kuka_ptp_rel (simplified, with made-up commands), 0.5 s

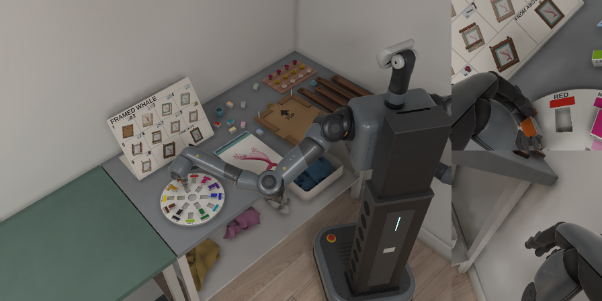R joints -43 21 -41 135 -43 -67 63, 291 -171 730, 1 1 -100, 92 -39 1, 96, tips 17 -13 122, 29 106 123, 6 107 125, -18 107 121. L joints -38 53 54 77 82 -64 -35, 188 795 831, 0 -1 -100, -94 -34 1, 26, tips 16 -25 124, 25 -68 125, 6 -68 125, -13 -42 57. Torso joints 599. Base. Camera -1047 619 2252, 69 -1 -72, -12 -99 -10

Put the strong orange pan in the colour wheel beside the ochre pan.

L: PTP_REL {A1 0.05, A2 0.03, A3 -0.03, A4 -0.09, A5 0.01, A6 0.00, A7 -0.04}
L: GRIP(39.2)
L: SET_thumb({thumb_x 1.6, thumb_y 9.5, thumb_z 0.2})
L: SET_index({index_x 1.2, index_y -9.0, index_z 0.1})
L: SET_middle({middle_x 0.0, middle_y -10.7, middle_z -0.1})
L: SET_ring({ring_x -0.2, ring_y 0.3, ring_z 2.5})
